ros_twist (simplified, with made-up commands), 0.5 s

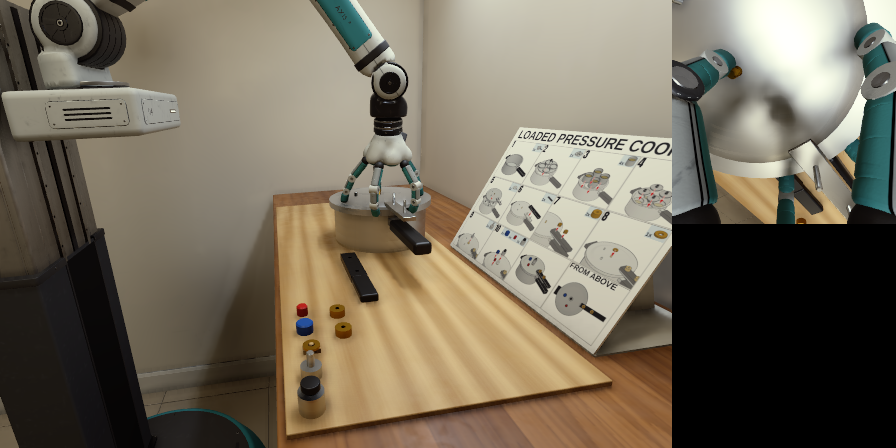R 626 -18 121, 1 14 -99, -3 -99 -14, 126, tips 0 -74 147, 90 -29 145, 43 56 146, -37 57 146, -90 -29 145. Base. Camera 375 -828 328, 16 94 -30, 98 -18 -4

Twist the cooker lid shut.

twist: {linear: {x: 0.000, y: 0.000, z: 0.002}, angular: {x: 0.00, y: 0.00, z: 0.00}}
gripper: {position: 0.135}
thumb: {thumb_x: 0.000, thumb_y: -0.033, thumb_z: -0.002}
index: {index_x: 0.008, index_y: -0.002, index_z: -0.003}
middle: {middle_x: 0.019, middle_y: 0.025, middle_z: -0.002}
ring: {ring_x: -0.012, ring_y: 0.026, ring_z: -0.002}
little: {little_x: -0.008, little_y: -0.003, little_z: -0.004}
cmd_vel: {linear: {x: 0.000, y: 0.000}, angular: {z: 0.000}}
